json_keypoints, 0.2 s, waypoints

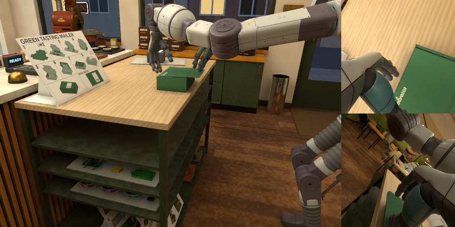R 670 20 971, 28 34 -89, 4 93 37, 49, tips 21 24 153, 30 93 155, 6 93 155. L 853 37 974, -50 30 -81, -69 44 58, 97, tips 21 1 153, 30 -116 155, 6 -117 155. Base. Camera 446 1262 1240, 27 -88 -39, -96 -29 1
{"right": {"points": [636.3, -21.8, 1078.7, 669.0, -12.3, 958.6, 671.8, 51.3, 984.0], "thumb": [21.4, 23.9, 153.4], "index": [30.2, 92.6, 154.9], "middle": [5.6, 93.1, 154.7]}, "left": {"points": [913.2, 1.5, 1071.9, 813.1, 62.8, 1008.4, 893.3, 11.8, 940.3], "thumb": [21.4, 0.9, 153.2], "index": [30.1, -116.3, 154.8], "middle": [5.6, -116.5, 154.7]}, "base": [0.0, 0.0, 0.000]}

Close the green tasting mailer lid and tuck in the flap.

{"right": {"points": [636.0, -21.4, 1079.6, 669.3, -12.4, 959.6, 671.8, 51.9, 985.0], "thumb": [21.2, 22.9, 152.9], "index": [30.1, 92.7, 154.9], "middle": [5.6, 93.2, 154.7]}, "left": {"points": [911.7, -3.0, 1068.1, 813.5, 59.2, 1002.7, 894.5, 7.9, 936.2], "thumb": [21.5, 0.8, 153.2], "index": [30.1, -116.5, 154.8], "middle": [5.7, -116.2, 154.6]}, "base": [-0.4, -0.4, 0.000]}
